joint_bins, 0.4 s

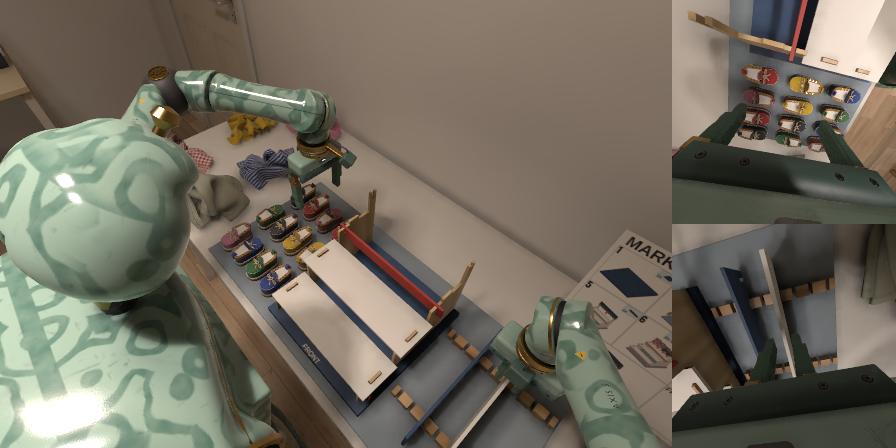R joints 110 57 -109 102 -115 93 16, 503 -317 131, 0 0 -100, 0 -100 0, 22. L joints 115 44 -102 103 132 -104 0, 505 209 211, 0 0 -100, -100 0 0, 99. Torso joints 262. Base. Camera 145 -281 799, 42 50 -76, 75 -66 -2

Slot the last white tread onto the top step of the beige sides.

113 125 128 123 125 113 134 52 128 128 128 128 128 128 128 230 128 128 128 128
